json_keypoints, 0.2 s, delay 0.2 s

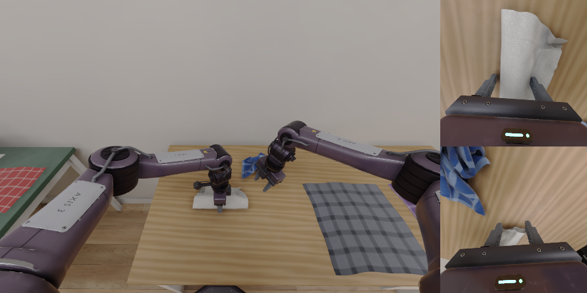R 524 -179 917, 0 17 -98, -87 -49 -8, 49. L 483 0 839, 0 0 -100, 100 1 0, 73. Base. Head 0 45. Camera 139 -2 1533, 70 0 -71, 0 -100 0
{"right": {"points": [524.6, -199.9, 1035.2, 554.2, -162.1, 920.0, 494.2, -196.2, 914.1]}, "left": {"points": [483.2, -0.4, 958.6, 529.4, 0.3, 838.5, 436.1, -0.4, 838.8]}, "base": [0.0, 0.0, 0.000], "head": [-0.002, 0.786]}

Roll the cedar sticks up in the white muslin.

{"right": {"points": [524.6, -199.8, 1035.2, 554.3, -162.1, 919.9, 494.2, -196.3, 914.1]}, "left": {"points": [482.5, 0.5, 956.6, 528.8, 1.2, 836.5, 435.6, 0.5, 836.7]}, "head": [-0.001, 0.786]}
